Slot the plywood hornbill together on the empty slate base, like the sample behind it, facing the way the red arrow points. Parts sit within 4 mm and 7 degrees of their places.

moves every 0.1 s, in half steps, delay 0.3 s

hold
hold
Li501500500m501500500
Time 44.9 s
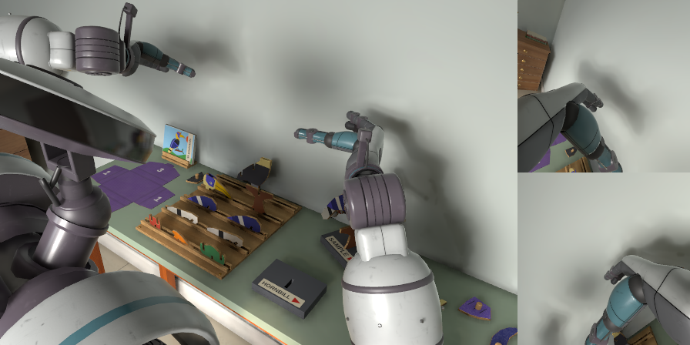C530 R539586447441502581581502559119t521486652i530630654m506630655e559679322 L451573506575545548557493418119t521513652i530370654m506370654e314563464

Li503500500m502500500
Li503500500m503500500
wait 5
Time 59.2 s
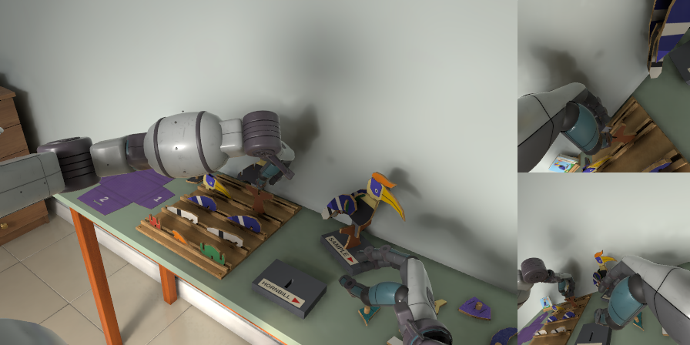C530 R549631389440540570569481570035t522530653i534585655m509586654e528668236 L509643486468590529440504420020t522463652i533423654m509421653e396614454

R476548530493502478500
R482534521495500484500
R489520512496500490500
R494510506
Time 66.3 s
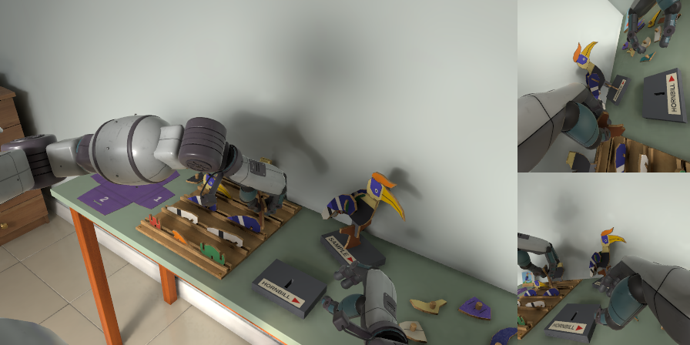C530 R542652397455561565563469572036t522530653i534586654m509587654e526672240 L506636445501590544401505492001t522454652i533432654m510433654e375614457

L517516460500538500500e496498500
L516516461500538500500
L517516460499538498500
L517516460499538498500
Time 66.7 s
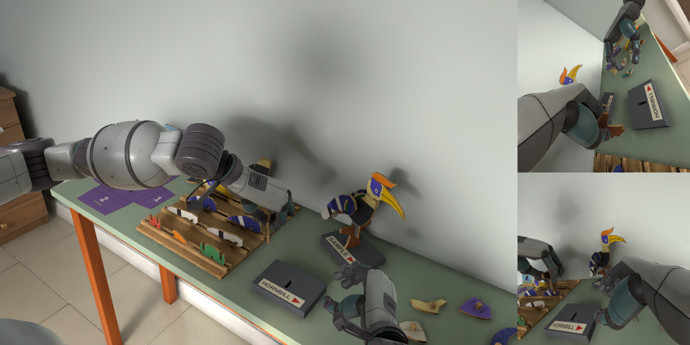C530 R542652397455561565563469572036t522530653i534586654m509587654e526672240 L510639437512590542401505516001t522454652i534432654m509433654e373616456

L518518462500536500500
L520520464500532500500
L524522468498522501500
L527524471498514501500
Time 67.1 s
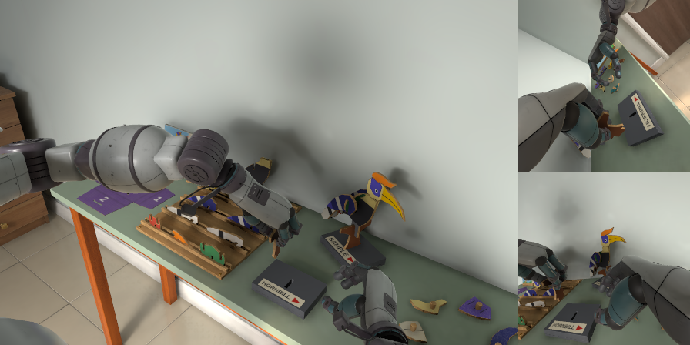C530 R542652397455561565563469572036t522530653i534586654m509587654e526672240 L514643427525589537411505546001t522454652i534432654m508433654e374616456

L524524478500508500500
L517524486
L511518491
L504510495
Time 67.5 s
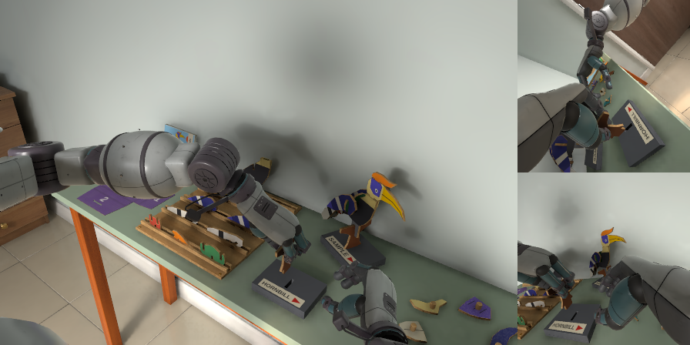C530 R542652397455561565563469572036t522530653i534586654m509587654e526672240 L519647419531590532421505561001t522454652i534432654m508433654e379618455

L500504500
hold
hold
L500500500
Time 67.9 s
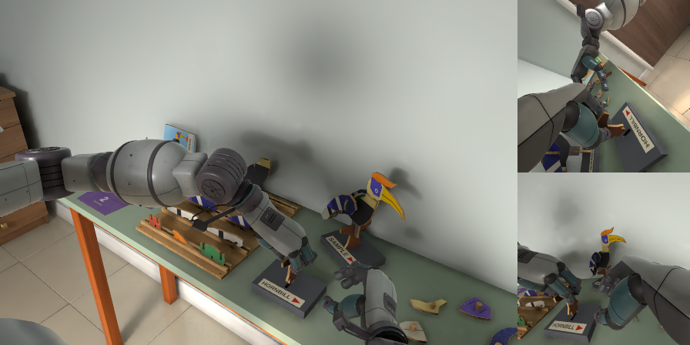C530 R542652397455561565563469572036t522530653i534586654m509587654e526672240 L522651417531589532422505562001t522454652i534432654m508433654e381620454

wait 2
L500502500
L497504499498502501500
L496506500
L496508500499502503500
L497508502498502504500e499492503
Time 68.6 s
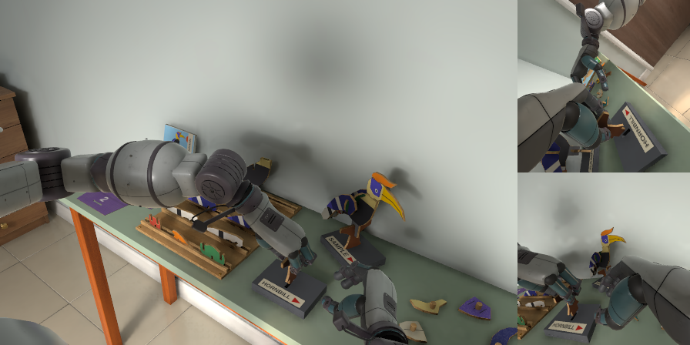C530 R542652397455561565563469572036t522530653i534586654m509587654e526672240 L522651417531589532422505562001t522454652i534432654m508433654e381621454

L498504501
hold
L500500500500502500500
L500500500
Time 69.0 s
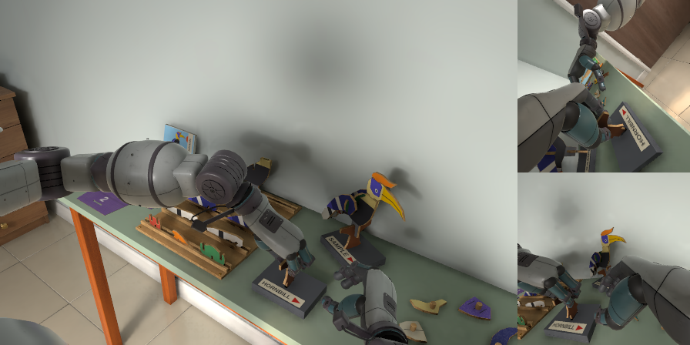C530 R542652397455561565563469572036t522530653i534586654m509587654e526672240 L521653417530590530423504563001t522454652i534432654m508433654e380620455

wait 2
L500502500
L500504500
L500508500
L500510500
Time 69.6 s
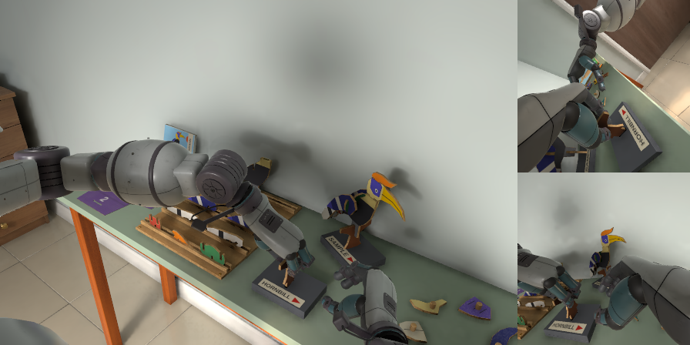C530 R542652397455561565563469572036t522530653i534586654m509587654e526672240 L521653417530591530423505564001t522454652i534432654m508433654e380620455

L500510500
L498508501
hold
L500504500
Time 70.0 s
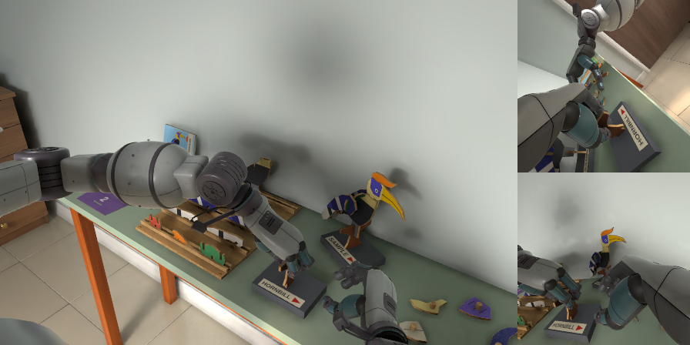C530 R542652397455561565563469572036t522530653i534586654m509587654e526672240 L521654417530591530423505564000t522454652i534432654m508433654e380621454

hold
hold
hold
L500506500t502477491i497511496m499511495
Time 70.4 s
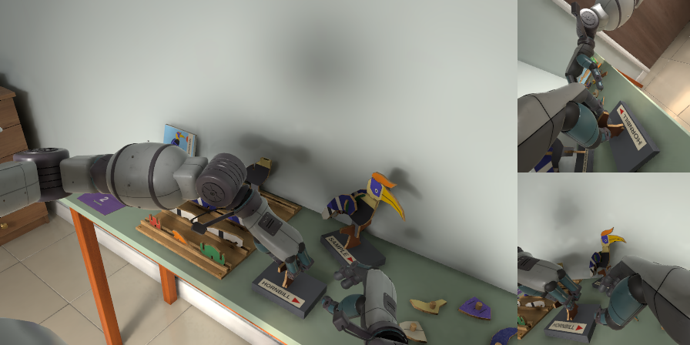C530 R542652397455561565563469572036t522530653i534586654m509587654e526672240 L521655417530590530423505564000t522454652i534432654m508433654e380621454

L500510500t503475490i497512495m499512494
L500514500
L500518500
L500518500501498502500
L500514500
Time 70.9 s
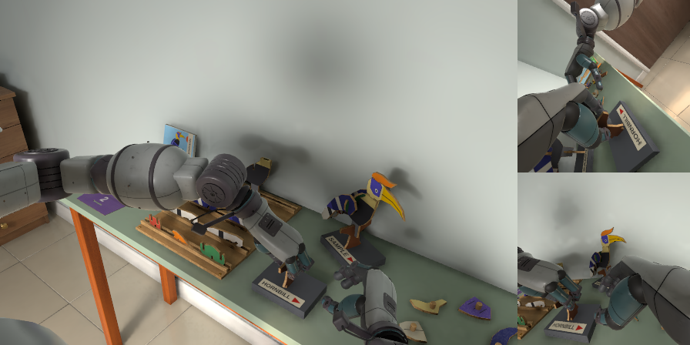C530 R542652397455561565563469572036t522530653i534586654m509587654e526672240 L521656417530590530423505564000t521453652i533432654m508433654e380621454

hold
L500508500
hold
hold
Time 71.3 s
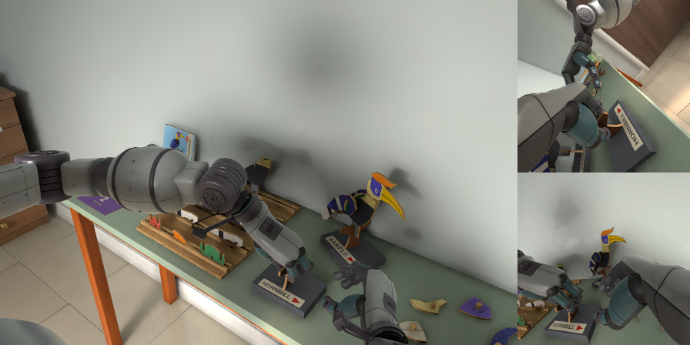C530 R542652397455561565563469572036t522530653i534586654m509587654e526672240 L521658417530590531423504563000t521453652i533433654m508433654e380622454

L501508502
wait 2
L500506500t501487496i499506498m500506497
L500504500t499500500i500501500m500501500
L500502500t500501500i500499500m500499500
L500500500500500500500
L499496498t500500499i500499500m500499500
L496492498i500499500m500499500
L494486494t500504500i500494500m500495500
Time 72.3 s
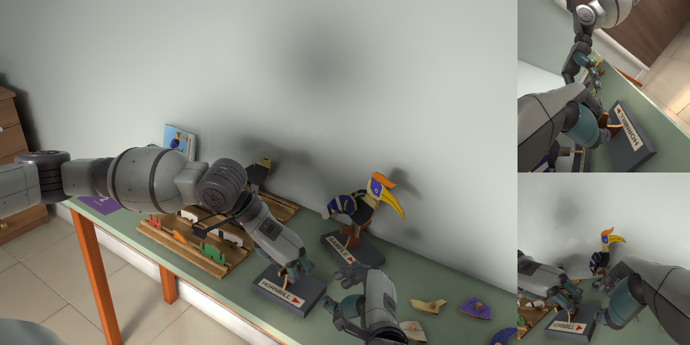C530 R542652397455561565563469572036t522530653i534586654m509587654e526672240 L521658417530590531423504563004t521456653i533431654m508432654e380622454

L495478492t500510501i500489500m500489500
L491464487t500512501i500487500m500487500
L488454484t500509500i500490500m501489500
L486446485499498498500
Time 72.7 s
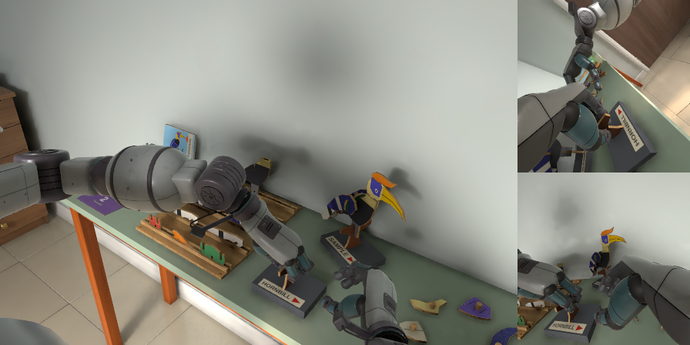C530 R542652397455561565563469572036t522530653i534586654m509587654e526672240 L520656416530590531423504563010t521458652i533428654m508429654e380622454

L486446493496496498500e494472509
L485454507493490497500
L485464524490484495500
L484476546485478491500
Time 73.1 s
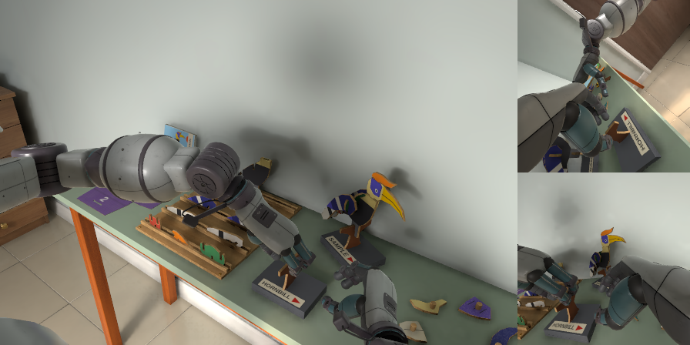C530 R542652397455561565563469572036t522530653i534586654m509587654e526672240 L517645413530590531422505563032t521468653i533416654m509416654e379618455

L484486560481474489500
L484490567480472487500
L485492566480470487500
L485492566482470487500
